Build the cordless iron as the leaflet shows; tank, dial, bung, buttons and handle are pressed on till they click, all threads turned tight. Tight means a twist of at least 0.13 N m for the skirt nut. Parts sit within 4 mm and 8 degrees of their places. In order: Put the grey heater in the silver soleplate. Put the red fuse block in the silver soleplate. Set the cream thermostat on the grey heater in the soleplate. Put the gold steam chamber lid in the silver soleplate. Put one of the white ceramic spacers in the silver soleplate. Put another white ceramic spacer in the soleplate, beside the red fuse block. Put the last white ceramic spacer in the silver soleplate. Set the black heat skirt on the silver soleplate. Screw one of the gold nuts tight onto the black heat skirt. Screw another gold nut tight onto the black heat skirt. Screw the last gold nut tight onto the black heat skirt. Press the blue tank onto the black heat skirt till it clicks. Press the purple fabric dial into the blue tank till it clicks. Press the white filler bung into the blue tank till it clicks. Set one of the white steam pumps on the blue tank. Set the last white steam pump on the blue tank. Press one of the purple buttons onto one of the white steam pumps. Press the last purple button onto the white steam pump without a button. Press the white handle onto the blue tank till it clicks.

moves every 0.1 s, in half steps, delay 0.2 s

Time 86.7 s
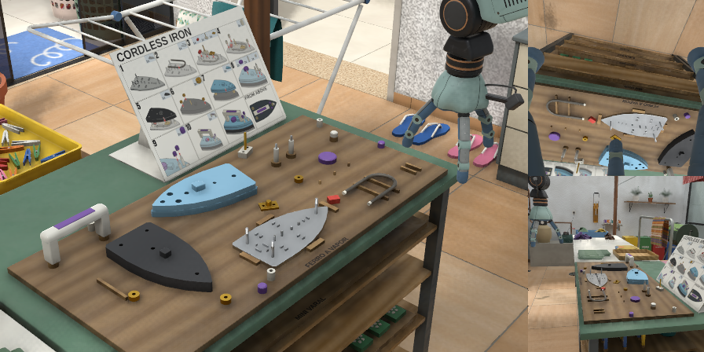C530 R581668558500600499413500450142t500418647i571541647m429541647e629571495

hold
B503500502
B510498506
B521497511
B532495517
B542494522
B549493527
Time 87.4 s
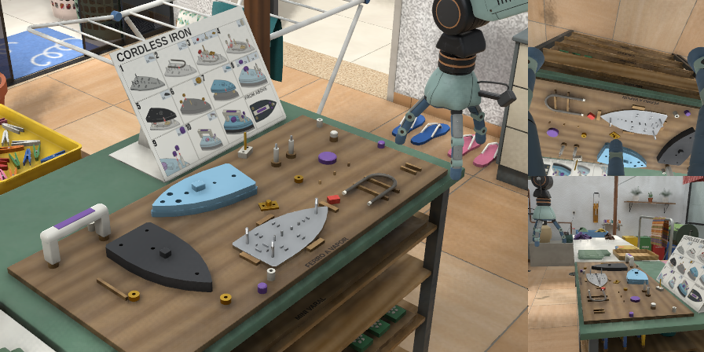C530 R577668562500600500415500448142t500418647i571541647m429541647e627571499

B555493530
B561492533
B565491535
B567491537
B566492536
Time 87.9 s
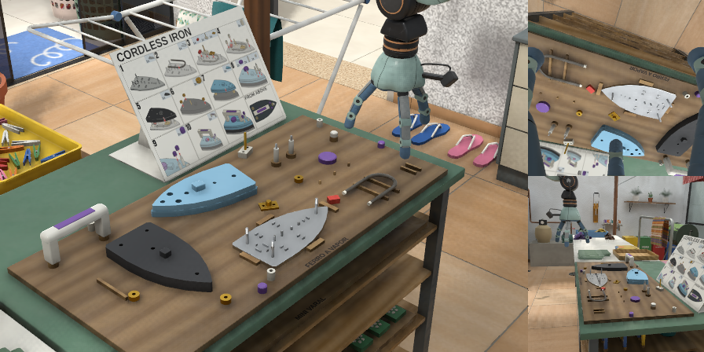C530 R555668581500600500421500439142t500418647i571541647m429541647e613571522

B564492535
B562492534
B557492531
B550493527
B542494523
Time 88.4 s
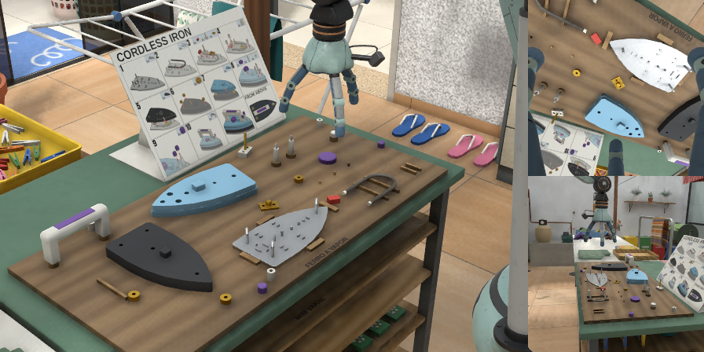C530 R526668600500600499430500429142t500418647i571541647m429541647e591571549

B533496518
B523497513
B512498507
hold
hold
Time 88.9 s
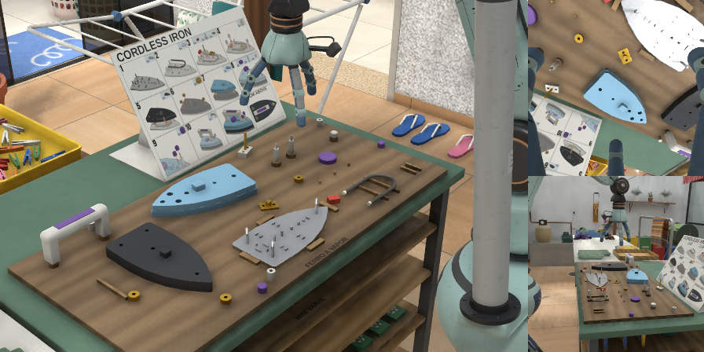C530 R509669609500600499435500424142t500418647i571541647m429541647e577571564

hold
hold
hold
hold
hold
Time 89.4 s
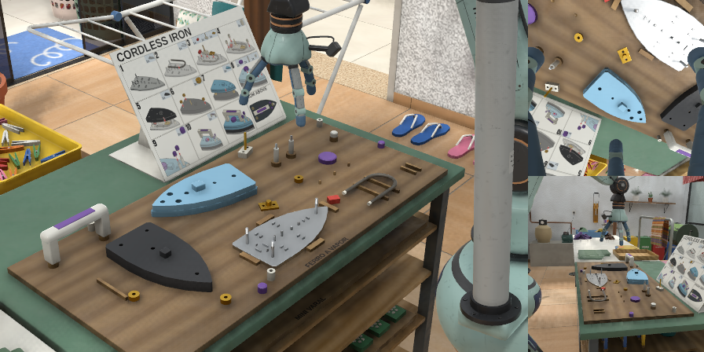C530 R510668608500600499435500424142t500418647i571541647m429541647e576571565

R518510504499512502500t500504500i496498500m504498500
R538524508497524503500t500512500i490494500m510494500
R560538512494534504500i490494500m510494500
R574550516494542504500t500510499i491495499m509495499
R580558516492546503500t500507500i491495500m509495500
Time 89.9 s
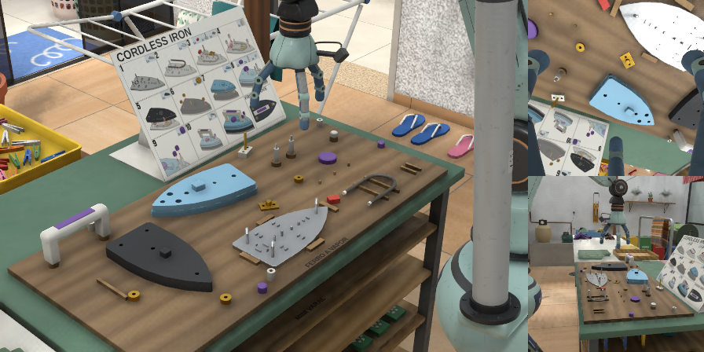C530 R515672610498600498427497432131t500426647i564537647m436537647e578570565

R580560516492546503500t500505500i490495500m510495500
R578562517493544501500t500505500i490494500m510494500
R576566516493546501500t500506500i496498500m504498500
R572570515491544500500t500507500i496498500m504498500
R570574514491546500500t500503500i499499500m501499500
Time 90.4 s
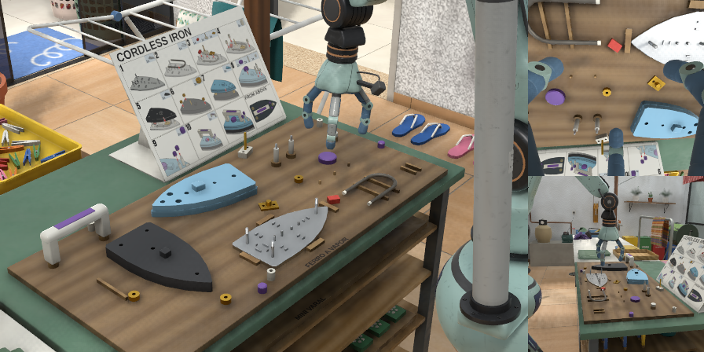C530 R536688614493599492405491469103t500437647i550529647m450529647e583569567

R564576513491546500500t500505500i487492499m513492499
R556576512491544500500t500502500i499499500m501499500
R541566507492536499500t500504500i496498500m504498500
R526550505495528498500t500502500i505503500m495503500
R513528501496516498500
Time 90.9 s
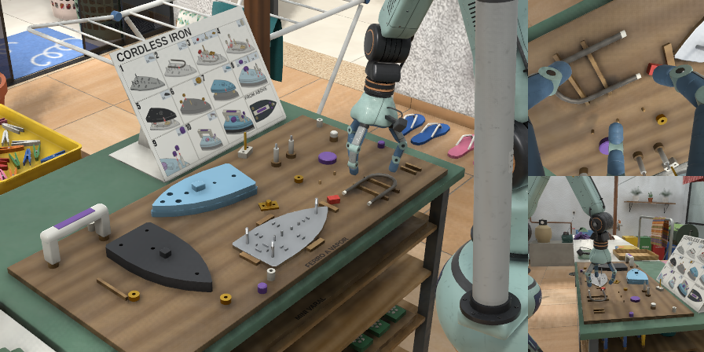C530 R554710617488598486402490514089t500444647i544525647m456525647e581575582

R504508500
hold
hold
R500514500
R502528501
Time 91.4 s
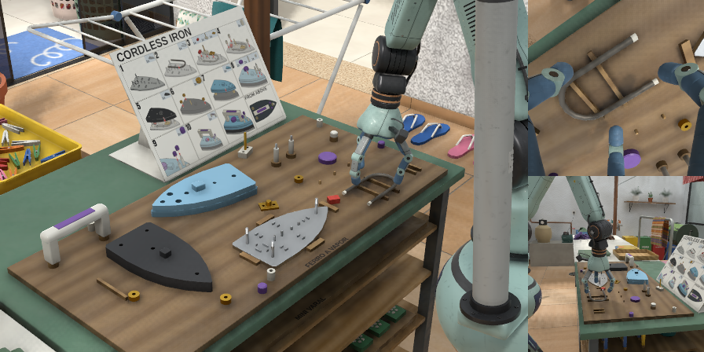C530 R556713618487598485403491521093t500445647i547527646m453527646e580577585

R502534501
R500530500
R500520500
R500506500
hold
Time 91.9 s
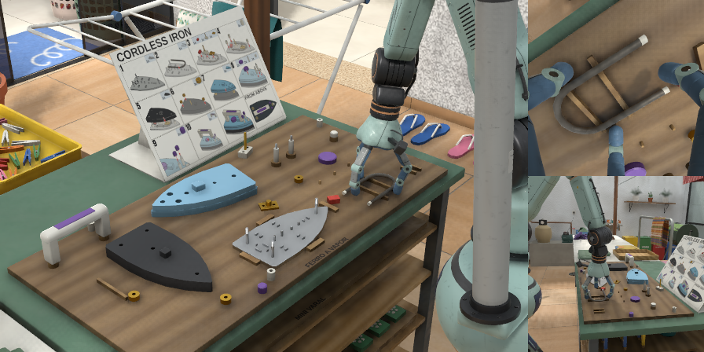C530 R556720618488598485403491521093t500445647i547527646m453527646e578580590

Rt500506500i495497500m505497500
Rt500512500i489494500m511494500
Rt500512500
Rt500500499i499499500m501499500
Rt500502499i498499499m504495499
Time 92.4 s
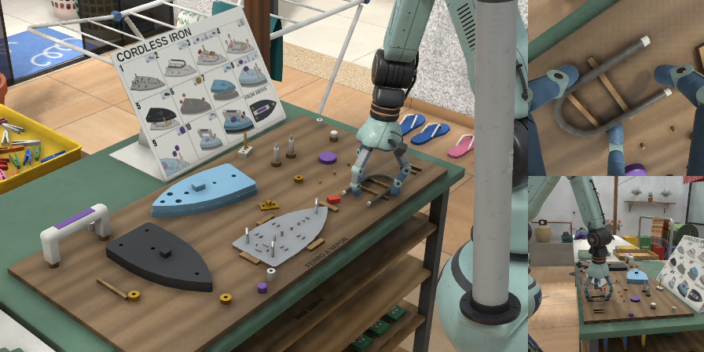C530 R556720618488598486403491521078t500452647i539523647m459526647e578581590

Rt500505499i495497499m508492499
hold
Rt500511499i492495499m510492499
Rt500512499m509491498
Rm509490498
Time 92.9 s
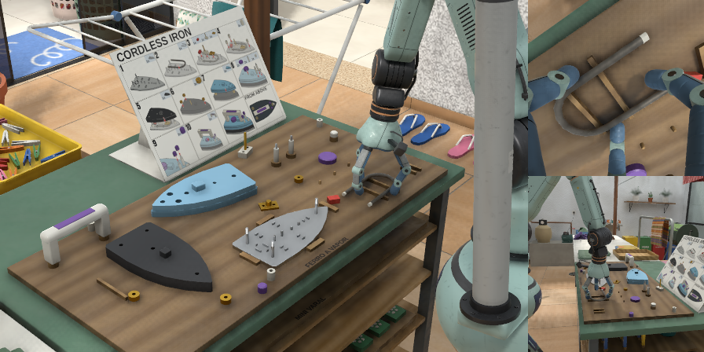C530 R556720618488598486403491521073t500452646i533519646m461525646e578581590

Rt500510499m508488498
R500496500
R499478497
R492458492
R475440478500498500500
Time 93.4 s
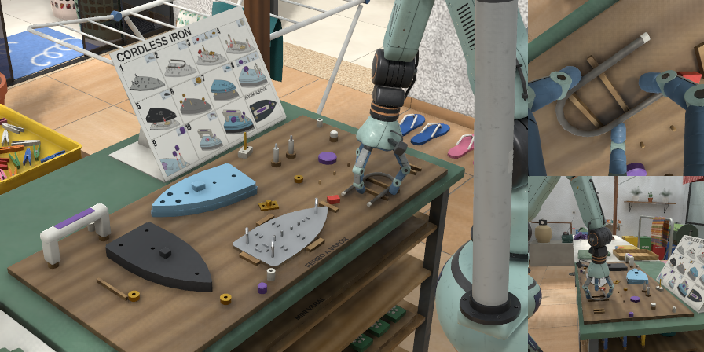C530 R556720618488598485403491521069t500453647i530517645m461526646e578581590

R457434463
R442442448m508487498
R431456439
R426472436
R421484432
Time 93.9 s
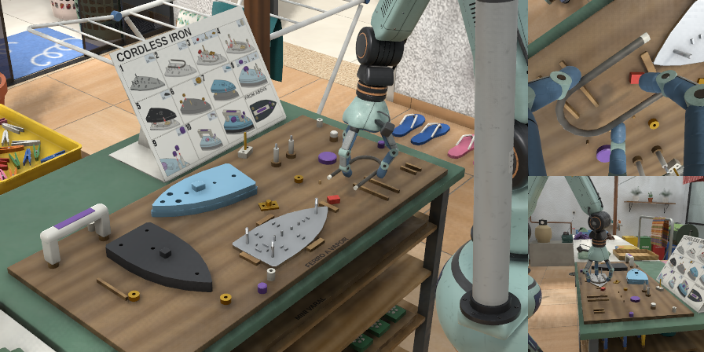C530 R546705608488598486403491521069t500453647i530517645m461526646e581573576

R421494432m507487498
R421502432
R423512433
R425524433
R428540440
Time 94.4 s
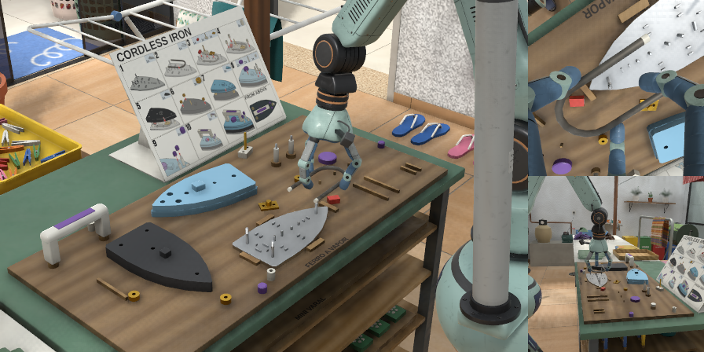C530 R525702590489598486402492520070t500453647i530517645m460525646e576571567

R436552447
R459554464
R480550482
R492530494
R498510499
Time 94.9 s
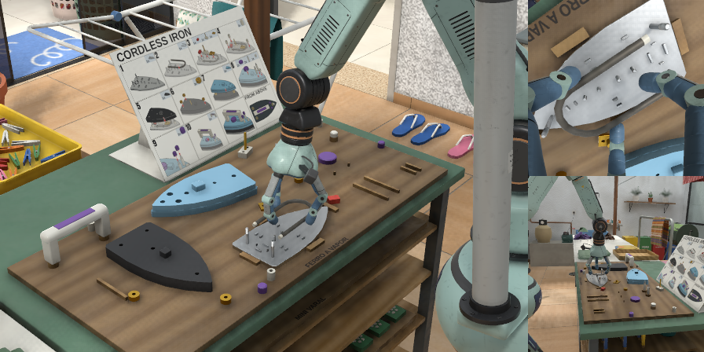C530 R510715577489598486402492520070t500453647i530517645m459525646e559579568

hold
hold
R504502502496502505500
R507504503492502508500
R507506503
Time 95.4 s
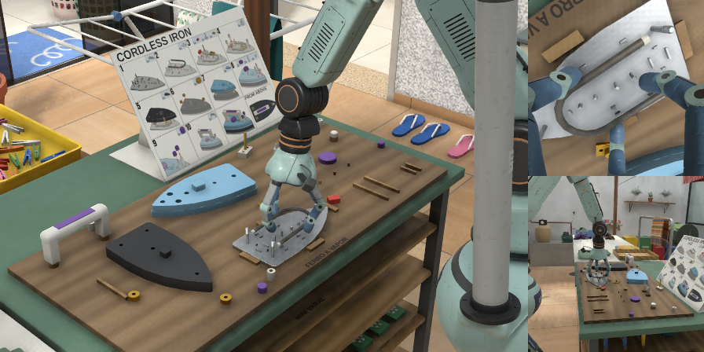C530 R509716576488598485403491521070t500453647i530517645m459525646e559580569

R502508501
R500510500
R500510500
hold
R500502500
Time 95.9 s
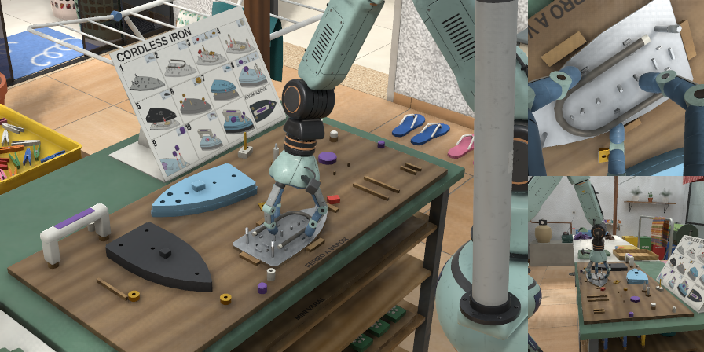C530 R510719577485597482403489522070t500453647i530517645m459525646e558581571

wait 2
Rt500505500m504494500
Rt500499500m501500500
Rt500498500i502501500m498501500
Rt500496500i504502500m496502500
Rt500491500i514508501m492503500
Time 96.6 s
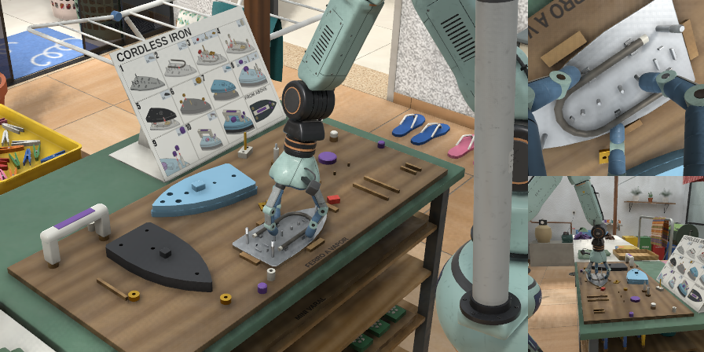C530 R510719577485597483403489522072t500452647i530517645m459526647e558581571

Rt500491500i515509501m491503500
Rt500491500i512507501m490503500
Rt500494500m492502500
Rt500500499i503502500m493501500
Rt500504500m493501500
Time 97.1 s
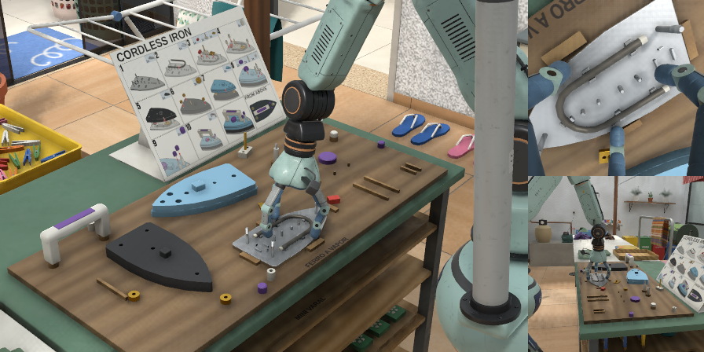C530 R510719577485597483403489522094t500442647i545526646m453529646e558581571

R501490503500492500500t500505500
R504468506502478501500
R518452523504462500500t500512500i489494500m509495500
R543452550507448499500m511495500
R560466571507440499500t500510500i489494500m511495500
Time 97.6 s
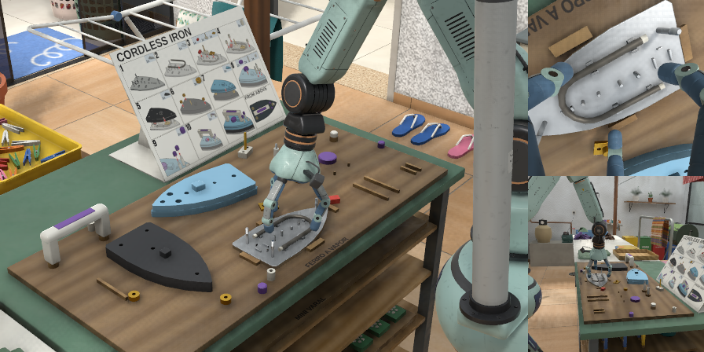C530 R511714578486597482401488510097t500446647i546527646m446530646e560579570

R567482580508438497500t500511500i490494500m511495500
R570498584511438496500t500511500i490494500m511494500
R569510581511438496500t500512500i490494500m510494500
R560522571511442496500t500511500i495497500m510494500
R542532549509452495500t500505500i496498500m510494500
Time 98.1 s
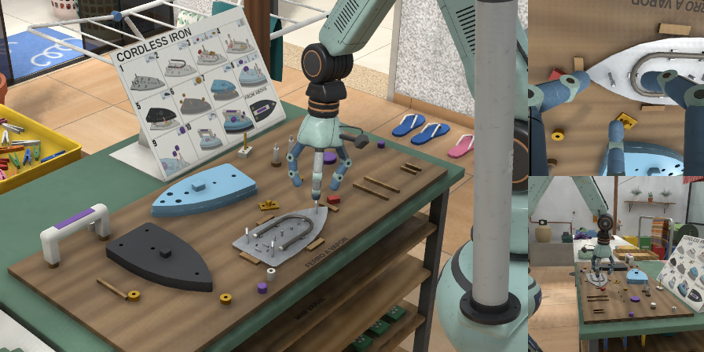C530 R530709600497599485414490450056t500466647i528516646m465520647e570576575

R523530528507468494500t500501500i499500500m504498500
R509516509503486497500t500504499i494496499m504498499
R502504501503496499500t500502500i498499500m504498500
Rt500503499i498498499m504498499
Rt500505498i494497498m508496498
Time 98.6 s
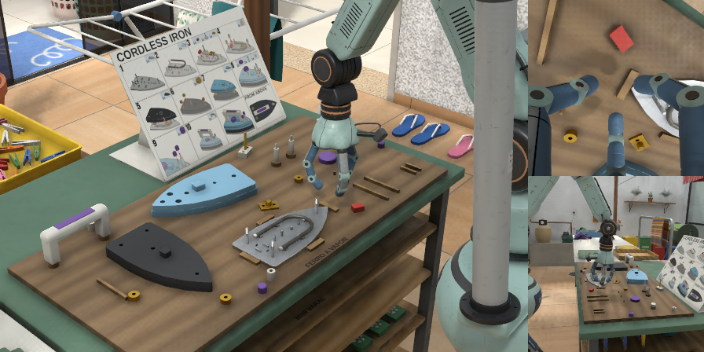C530 R536714607503599489429494430041t500473646i523514646m473516646e568579579

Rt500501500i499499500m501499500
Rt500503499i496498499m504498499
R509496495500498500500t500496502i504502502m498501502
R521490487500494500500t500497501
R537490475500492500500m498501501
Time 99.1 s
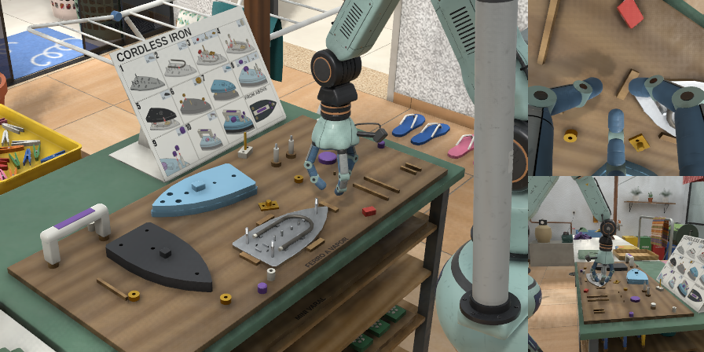C530 R537714606503599490429495430032t500476646i520511645m478513646e569578579

R556498464500492500500
R556504464500492500500
R545510472500492500500
R528510482
hold
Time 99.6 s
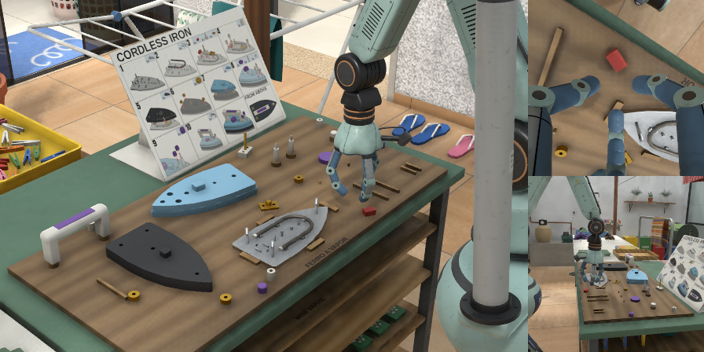C530 R549713599503599490435495424038t500473647i523513647m477514647e575574574

hold
R503500499498498499500
R514500493498494499500
R524500486500492500500
R518500488
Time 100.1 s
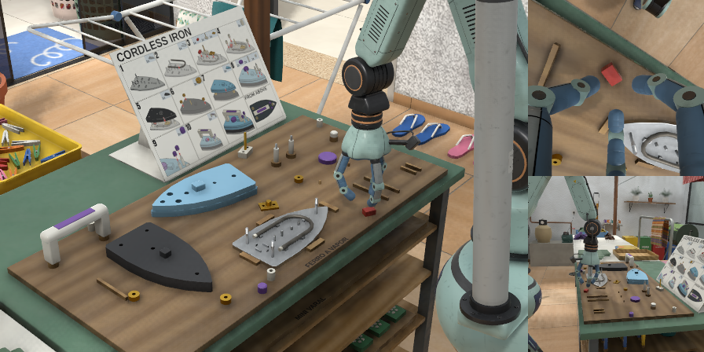C530 R551714597504599490436494423038t500473647i523513647m477514647e575574574

R506500496
hold
hold
R500516500
R500530500
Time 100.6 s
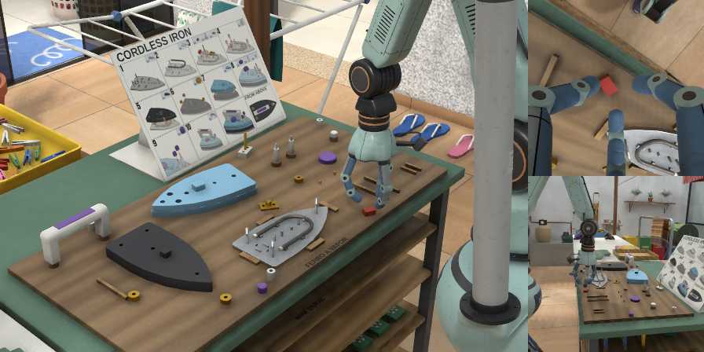C530 R554714596504599490438495421038t500473647i523513647m477514647e576573573

R498534499
R500530500
R500518500
R500506500
hold
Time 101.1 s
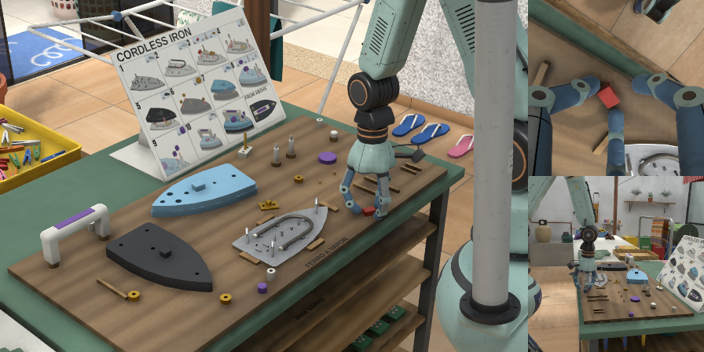C530 R554721596504599490438495421038t500473647i523513647m477514647e572577578

Rt500506500i494497500m505497500
Rt500512500i490494500m510494500
Rt500505500i497498500m503498500
Rt500504498i494496497m506496497
Rt500506496i492496495m509493494
Rm509493495
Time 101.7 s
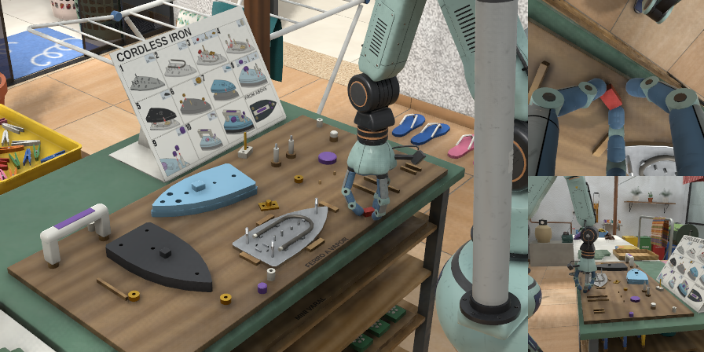C530 R554721596504599490438495421025t500480647i517510647m481512647e571577579

Rt500507497i494497497
Ri497498499
Rm506492497
hold
hold
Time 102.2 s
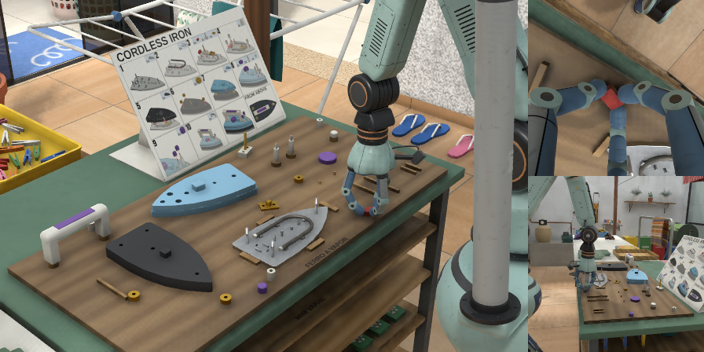C530 R554721596504599490438495421017t500480646i509505642m484512645e571577579

R492480494501512498500
R480460487501526498500m505491497
R453458473500536500500
R427466458499542502500
R411474449498546499500
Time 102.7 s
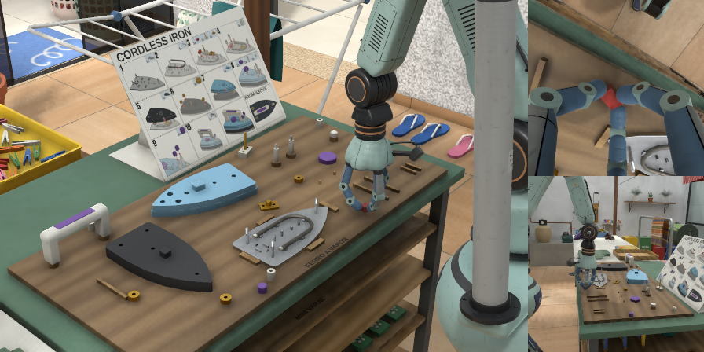C530 R550716594503599490429496430017t500480646i508505642m484512646e574574573

R406482445498548499500
R405490442499548502500
R405496442499548502500m505490496
R404500444499548502500
R404504444499548502500
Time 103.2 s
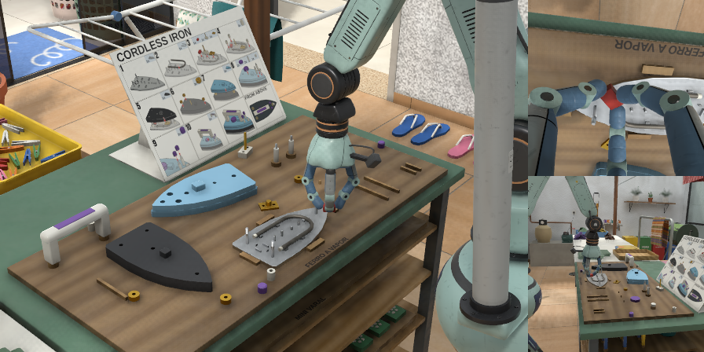C530 R529711581500600490408496462017t500480646i508505642m483512646e569574566

R408510446499548502500
R412516447499546502500
R431524458498540504500
R454528471498530504500
R478518486499516502500
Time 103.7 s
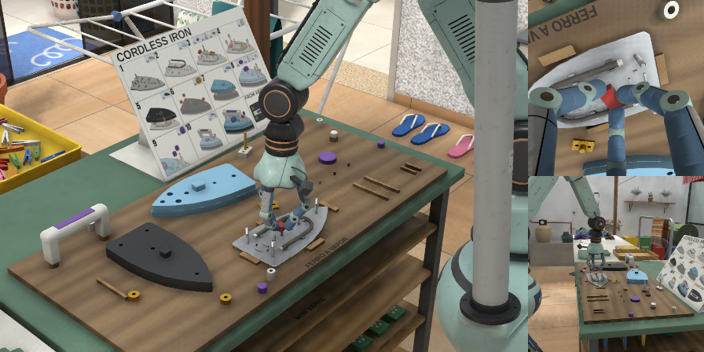C530 R504712567496600492400497506017t500480646i508505642m483511646e557579562

R493506497
hold
hold
R502506501501504498500
R504512502501506498500
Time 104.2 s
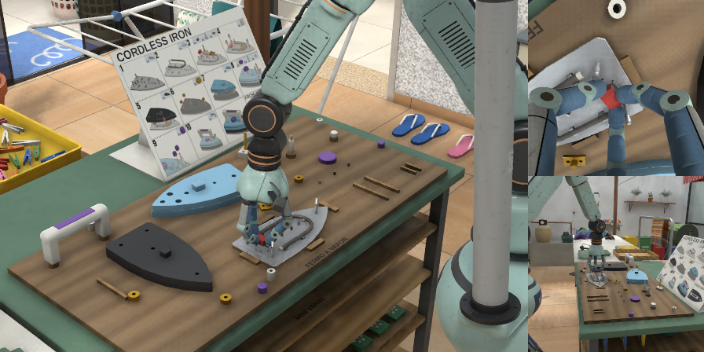C530 R498716563494600493402496520017t500480646i508505642m483511646e551582560

R503514503
R501514503
R500510500501500498500
hold
hold
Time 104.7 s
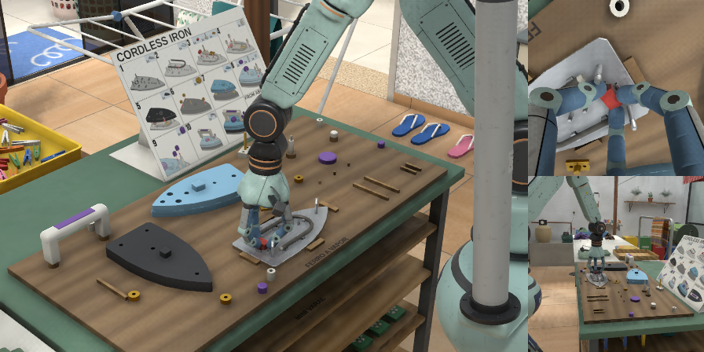C530 R498719563495600493403496522017t500480646i508505642m483511646e549584561

hold
Rt500503499m503495498
Rt500499500m501500500
Rt500498500i502501500m498501500
Rt500496500i504502500m496502500
Rt500495500i509505502m494502500
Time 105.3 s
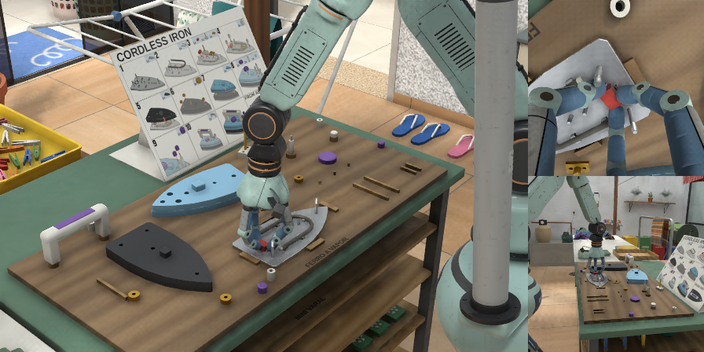C530 R498719563495600493403497522018t500479646i508505642m482511646e549584561

Rt500495500i511506503
Rt500498500i510506503m497501500
Rt500499500i507504502
Ri504503502
hold
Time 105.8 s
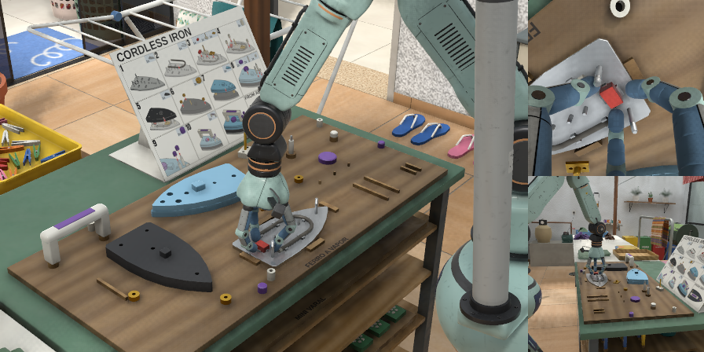C530 R498719563495600493403497522034t500473646i519510645m477514646e549584561

R500486500i502501501
R500464500500496500500
R498450519500492500500
R493448554503490499500
R491456584503490499500t500502499i497499499m502499499
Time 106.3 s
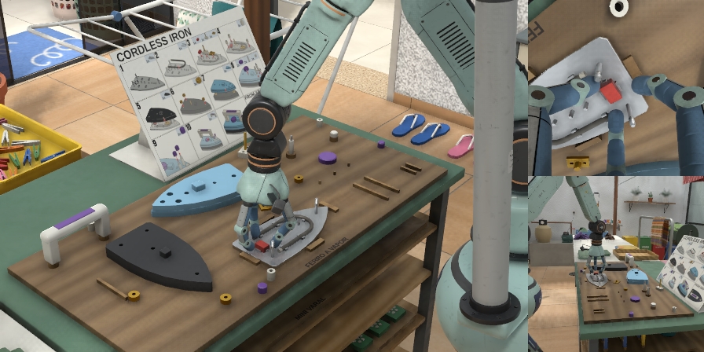C530 R498716563495600493402497521038t500473646i523513646m477514646e551582560

R491470599503490499500t500505499i493496498m506496498
R488480604503490499500t500501500i498499500m501499500
R488486604503490497500t500503499i495497498m505497499
R490490607503490497500t500498501i503502501m498502501
R490494607503490499500i503502501m498501501
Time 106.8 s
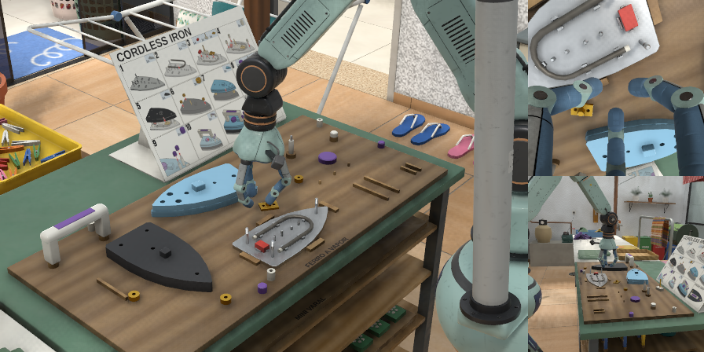C530 R496705588497600494401497511031t500476646i519511646m480512645e556582569

R490496607503490499500
R490496607504490500500m498501501
R489498609504490500500
R490500607505490498500
R488502606503490497500
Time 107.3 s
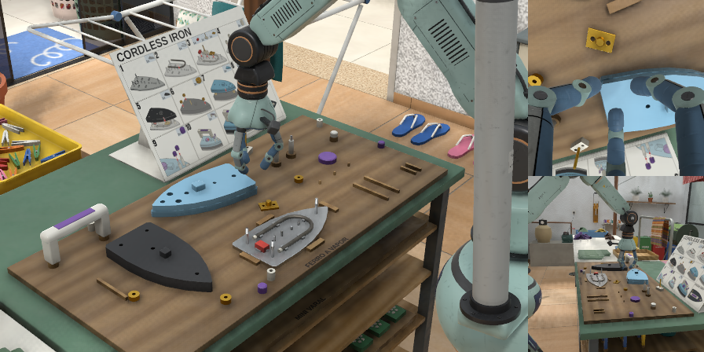C530 R493703614498600496400498502035t500475646i522513646m478513646e553588579

R488504606503490499500
R490508607504490500500
R490510607504490500500
R489510594503490499500
R492512573503492499500
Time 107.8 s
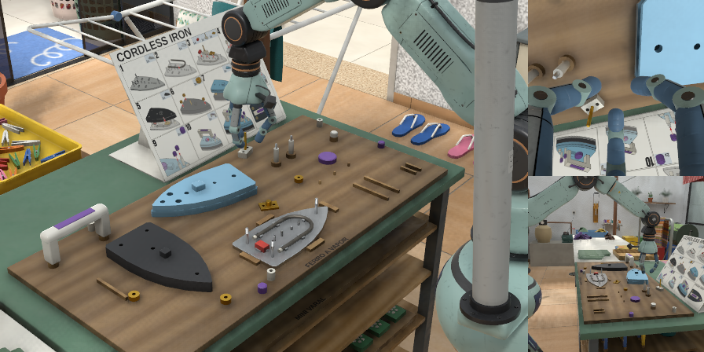C530 R490704646500600498400500491035t500474646i522513646m478513647e548606596

R496510544504494500500
R499506517
hold
R500500500
hold
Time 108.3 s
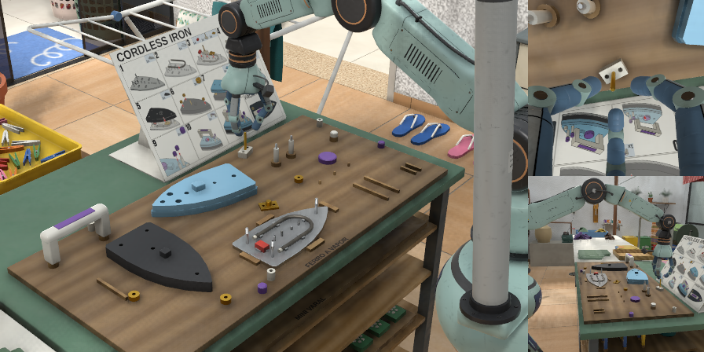C530 R488707659501600499401501486035t500474646i522513646m478513647e546614602

R498508499
R498522499500502500500
R500536500
R500540500500502500500
R501540498
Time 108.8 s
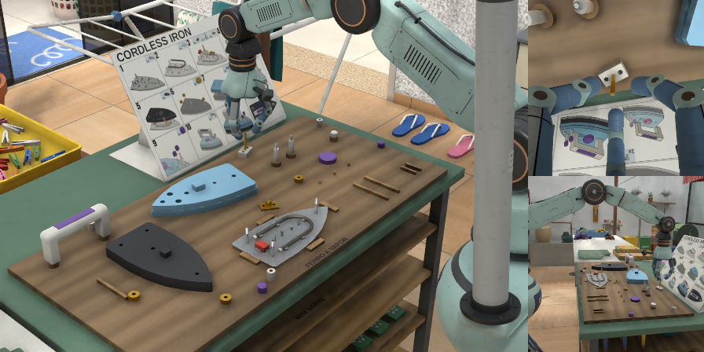C530 R488710659501600500401501486035t500474646i522513646m478513647e545615602

R500540500
R500536500
R500530500
R500520500
R500508500
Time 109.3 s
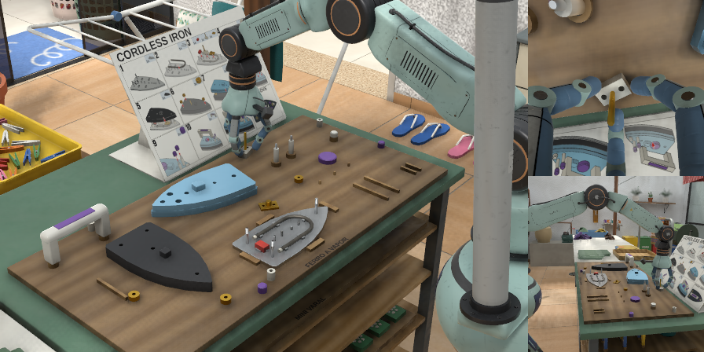C530 R488720659501600500401501487035t500474646i522513646m478513647e544620604

hold
Rt500505500i496498500m504498500
hold
Ri496498500m504498500
Rt500501500i500499500m501499500
Rt500504499i495497498m505497498
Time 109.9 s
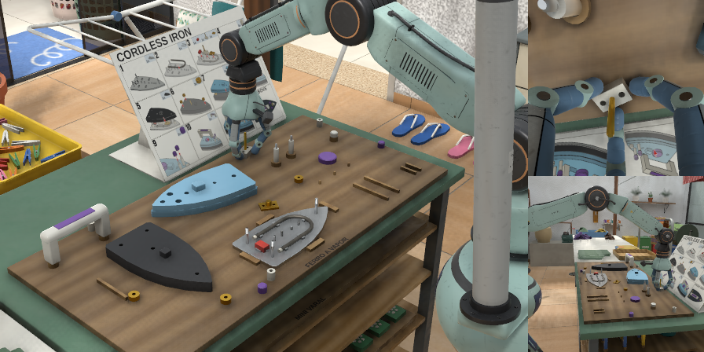C530 R488722659501600500401501487028t500478646i519511646m480511647e543622604

Rt500505498i493496497m507496497
Rt500503499i496498498m504498498
Rt500503498i496498498m504498498
Rt500504498i496497498m505497498
Ri495497498
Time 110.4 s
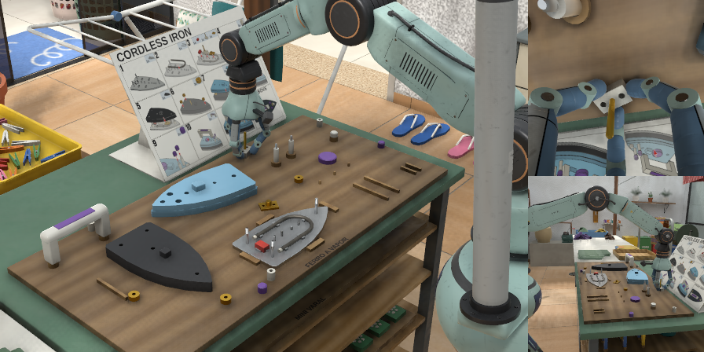C530 R488722659501600500401501487024t500480646i517510646m483510646e543622604

hold
R501496498m505496498
R502482490500502500500t500505499i495496498
R504466476500506500500
R509462445500508500500t500505498m506496497
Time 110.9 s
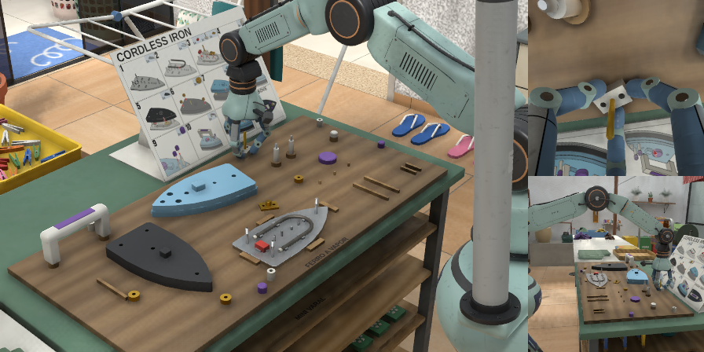C530 R488722659501600500401501487024t500480646i517510646m483510646e544621604

R516466415500510500500i494496497
R521474400500512500500t500506497m507496497
R521482398498510499500i493496496
R521488398498510499500i493496497m507495497
R522492396498510499500
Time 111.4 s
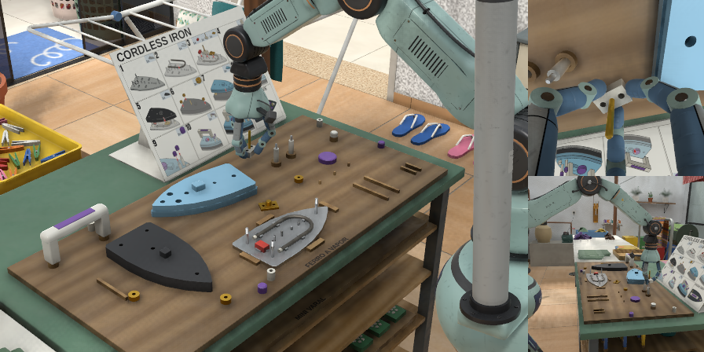C530 R491713642500600500400500495023t500480646i517510646m483510646e547604594

R520494395498510499500
R520496395498510499500
R520498395498512499500
R520500395498512499500
R522502396498510499500
